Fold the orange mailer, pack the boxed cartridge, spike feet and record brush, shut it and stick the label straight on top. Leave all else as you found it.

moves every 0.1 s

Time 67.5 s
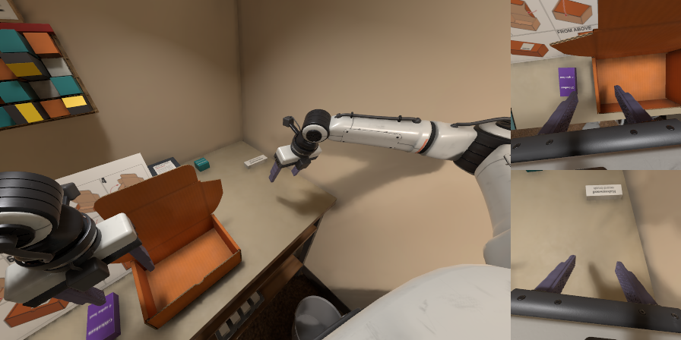C538 R525602373484591539593500538085e603537314 L433600286490599510574500567078e383513234

B504500516
B504500516
B504500516
B504500515
B503500513
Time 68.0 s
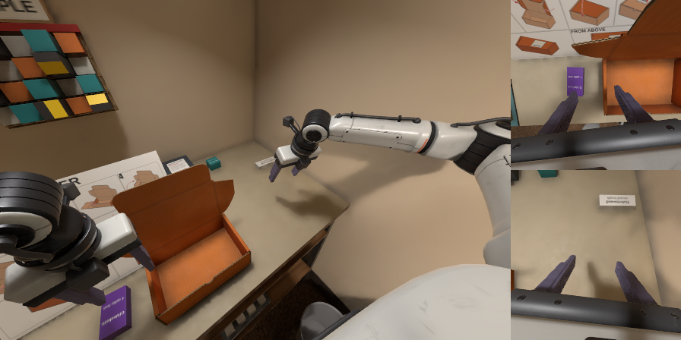C538 R525602373484591539593500538085e603537314 L433600286491599510574500567078e383513234

B503500511
B502500509
B501500507
B501500504
hold
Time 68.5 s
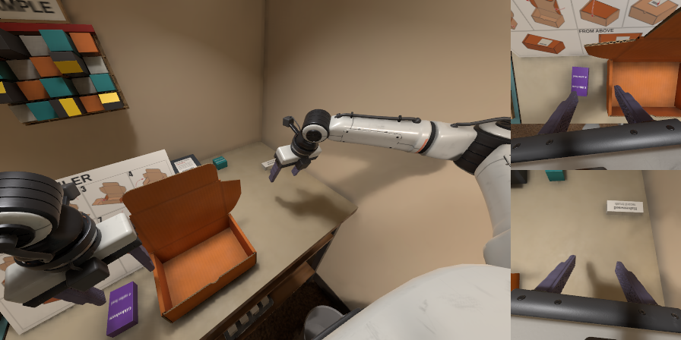C538 R525602373484591539593500538085e603537314 L433600286491599510574500567078e383513234

hold
hold
hold
hold
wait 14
R496493521504510500511 L495494498500502500500
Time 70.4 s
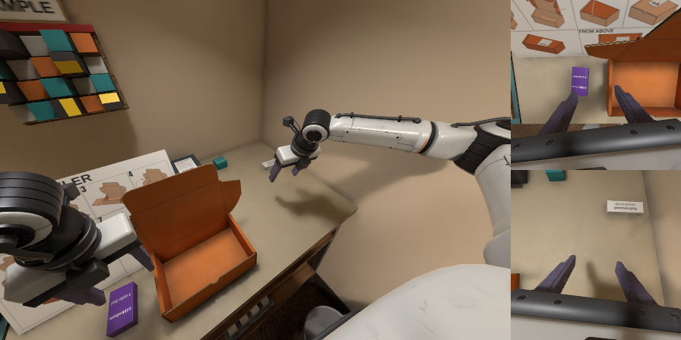C538 R525602373484591539593500538085e603537314 L433600286491599510574500567078e383513234

R493487543509519500500 L490488497501505500500
R491485550511522499500 L487486496501506501500
R492484549511523499500 L488487496500506501500
R492484549511524499500e455496520 L489486497500506500500
R492484549511523499500e451495518 L488486496501505500500
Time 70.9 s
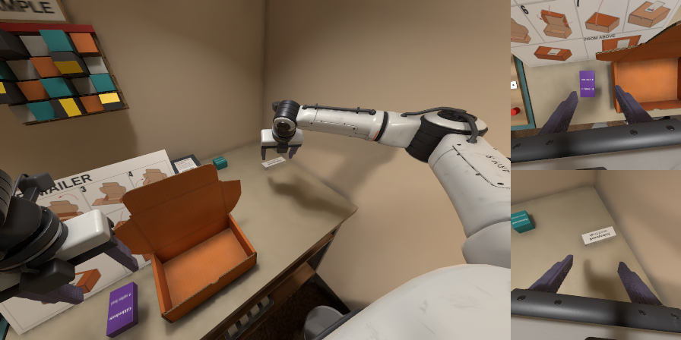C538 R521595398505582557600496498096e583536324 L427593284491599512581500559078e379512225

R492483549511523499500e448495514 L488486496501505501500
R493483547512523500500 L489486496500506501500
R494485541511520500500 L490488497500505501500
R494487536509517499500 L491490497501504500500
R495489530508514499500 L493492497500504500500
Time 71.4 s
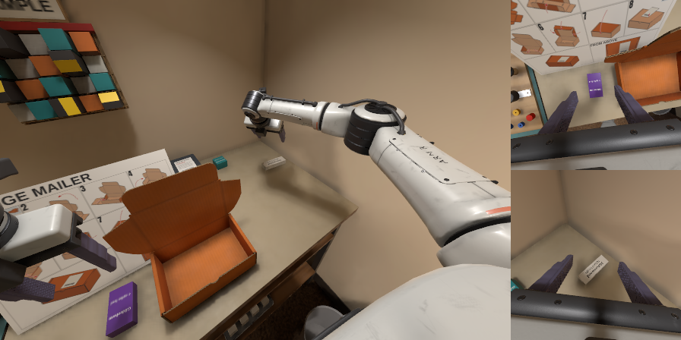C538 R517586422530571563591498459096e553535329 L421585282492599515586500551078e376512216

R497493517505508500500 L495495499
hold
hold
hold
R499501500 L500501500
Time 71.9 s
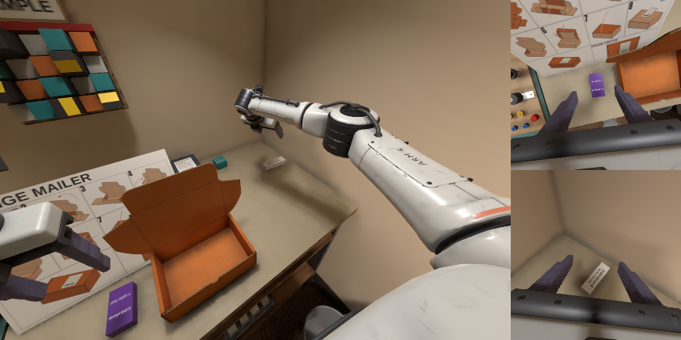C538 R517584426535569564588500452096e545536329 L420584282492599515587500549078e376512215

R499504500 L500504500
R500511500e499509500 L500511500e500507500
R500518500e500516500 L500518500e500515499
R500524500e500522500 L500523500e500521500
R500523500e500522500 L500524500e500522500
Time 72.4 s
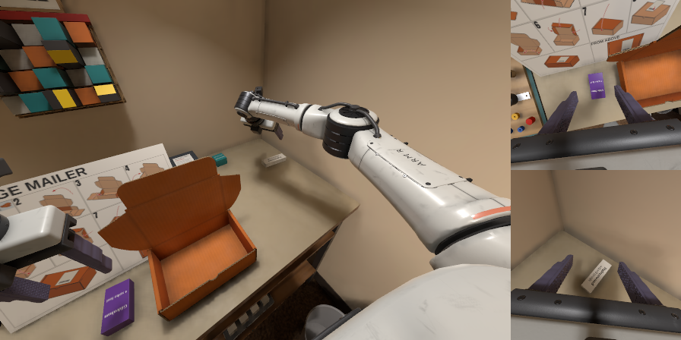C538 R517586426535568564588500452096e545537329 L420586282492599515587500549078e376512215

R500523500e499522500 L500523500e500522500
R500522500e499522500 L500522500e500522500
R500521500e500522500 L500521500e500522500
R500521500e500522500 L500521500e500522500
R500522500e499522500 L500522500e500522500
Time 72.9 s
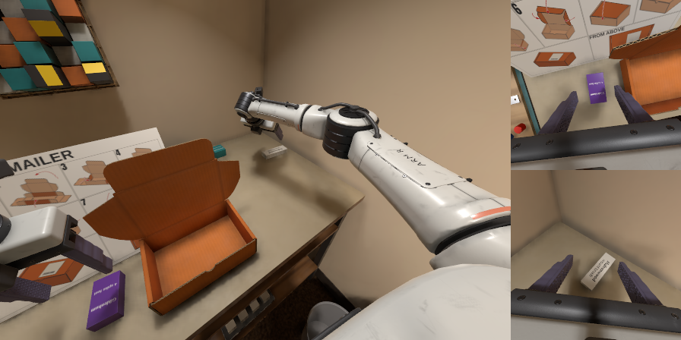C538 R517586426535568564588500452096e545537329 L420586282492599515587500549078e376512215

R500522500e499522500 L500522500e500522500
R500521500e500522500 L500521500e500522500
R500520500e500521500 L500520500e500521500
R500517500e500519500 L500517500e500519499
R500511500e500514500 L500511500e500515499
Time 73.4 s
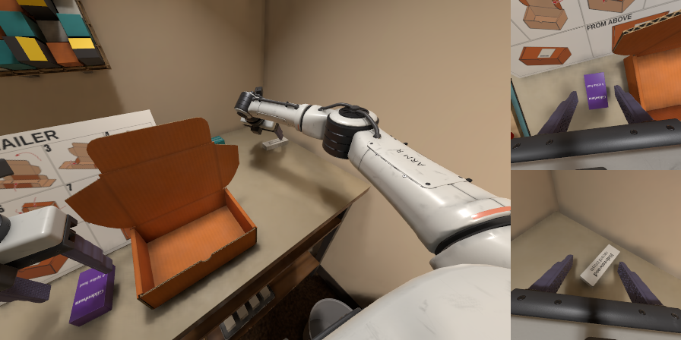C538 R517586426535568564588500453096e545536329 L420585282492599515587500549078e376512215

R500504500 L500504500
L500501500
hold
hold
hold
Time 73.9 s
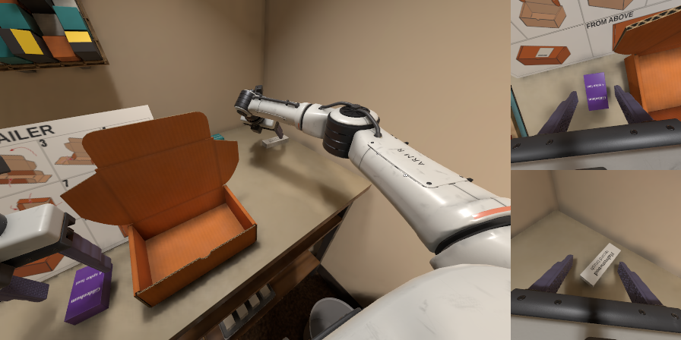C538 R517585426534568564588500453096e545536329 L420585282492599515587500549078e376512215

R502515501500501499503
R504528502500503499500
R502527502
R501517500501500500460
R500509499501500500460
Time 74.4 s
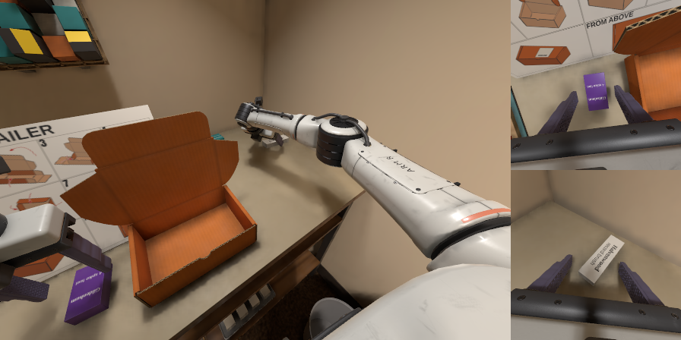C538 R518595427537568564587500450099e543542328 L420585282492599515587500549078e376512215

R500504500500500500460
R499500500499500500460
R500499500500500500460
R500500500500500500460
R500501500500500500460
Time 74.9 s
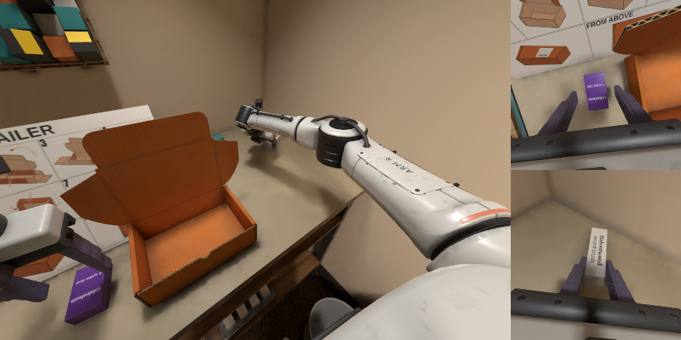C538 R518596427537568564587500450039e542542328 L420585282492599515587500549078e376512215

hold
R501500499500499500500
R504499491500496500500
R508498482500492500500
R511498478499489500500e554491501
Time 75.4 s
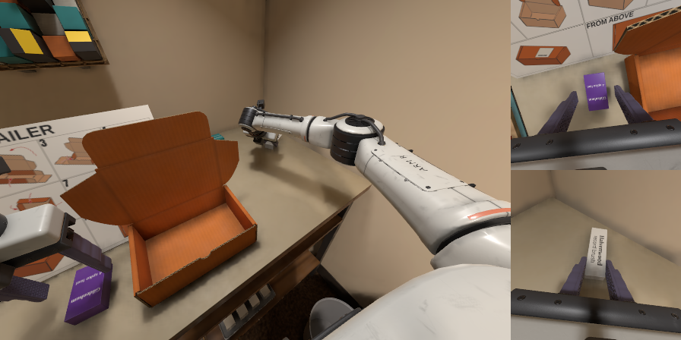C538 R519595423533567566590500456039e554541329 L420585282492599515587500549078e376512215

R511499477499484500500e557491497
R510500475499481500500e560495492
R512500471499480500500e560497485
R513500468500479500500e558497481
R513500466500479500500e556498476
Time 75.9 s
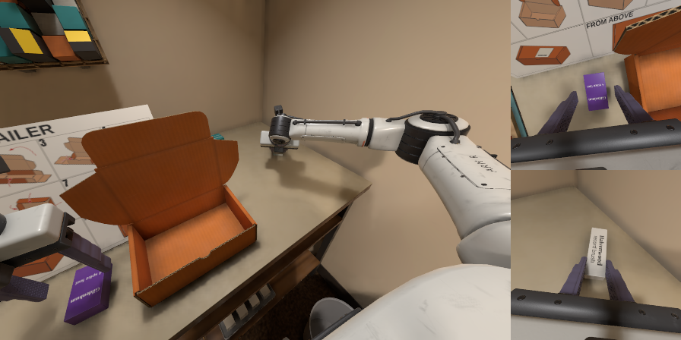C538 R525595410511568573599500486039e586538323 L420584282492599515587500549078e376512215

R512500467499479500500e551499473
R510500470499479500500e545500471
R509500472500480500500e540500470
R511501470500483500500
R510501474500488500540
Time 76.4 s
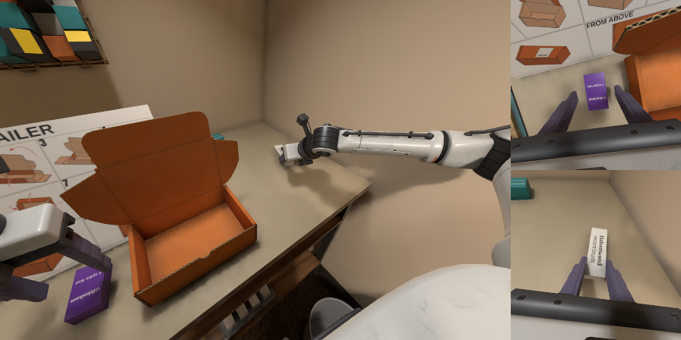C538 R531595390481568571596499527039e610538308 L420585282492599515587500549078e376512215

R505501486500494500540
R501500496500498500540
R500500500500500500540
R500500501500500500540
R500500501499500500521
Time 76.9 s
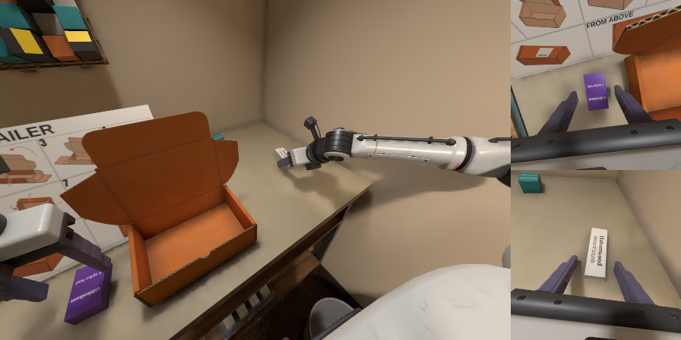C538 R533595387477568570595500532079e613538304 L420585282492599515587500549078e376512215

hold
hold
hold
hold
R500493500
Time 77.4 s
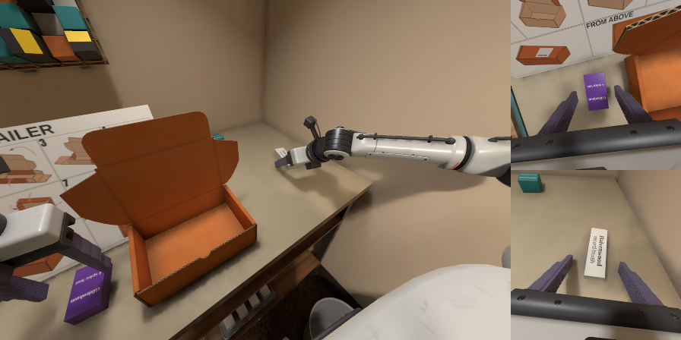C538 R533595387476568569595500532098e613538304 L420585282492599515587500549078e376512215

R501475500
R501468500
R500481499
R500495500
hold
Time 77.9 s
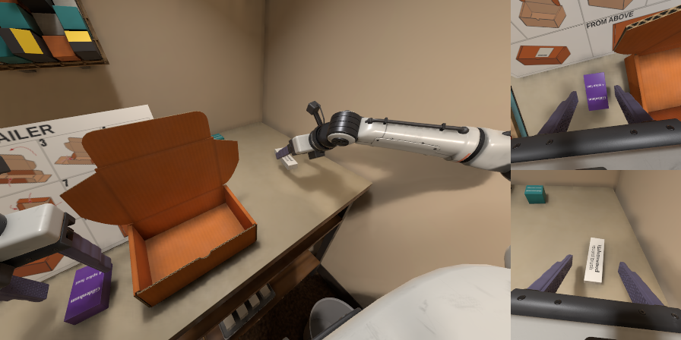C538 R533585387477568569595500532098e614537303 L420585282492599515587500549078e376512215

hold
R497480502 L500500500501500500500
R492462505501500500485
R477467511501498500500
R462484519501496501500e474488524
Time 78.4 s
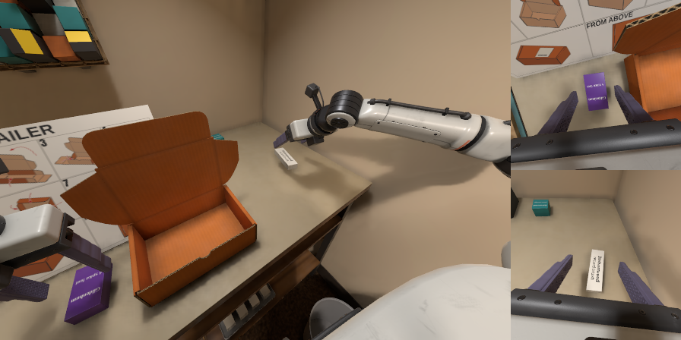C538 R530575389476567570595500533097e610534307 L420585282492598516587500549078e376512215

R455495524502495501500 L500501500
R455499524503495501500
R454502523503495501500
R454502523503495502500
R454502523503494502500
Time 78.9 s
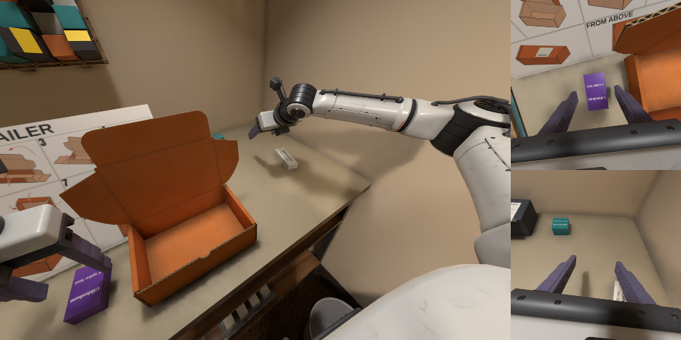C538 R505573401469565569591500541083e591531321 L420584281492598515587500549078e376512215

R454502524503494501500
R454502524502495501500e458500515
R454502524502495502500e456500513
R454502523503495502500 L500500500
R455503523503495501500
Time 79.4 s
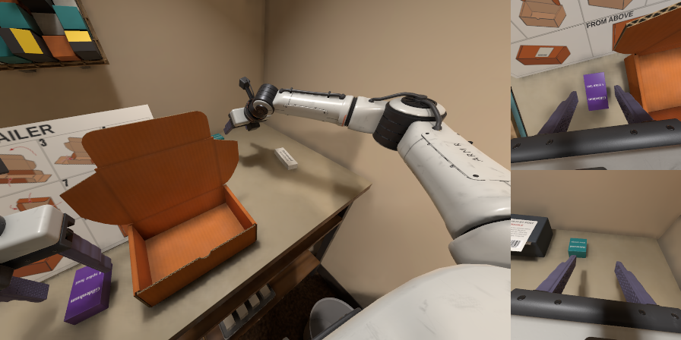C538 R478574416459561568586501551083e568532328 L420585281492598515587500549078e376512215

R454502524504494502500
R455504523504493502500
R462514520
R471522516
R485518509
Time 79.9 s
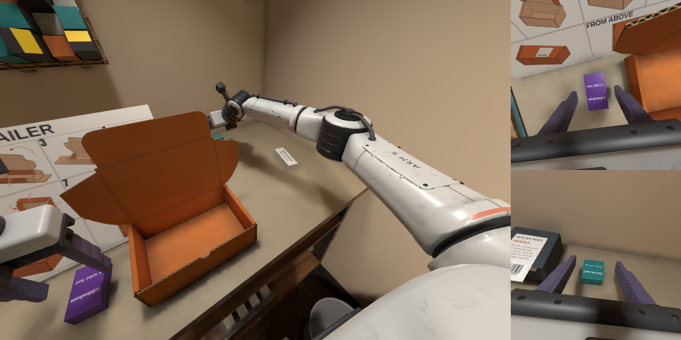C538 R456579427452558566581500558083e540539328 L420585281492598515587500549078e376512215

R496507504501500500500
hold
hold
hold
hold
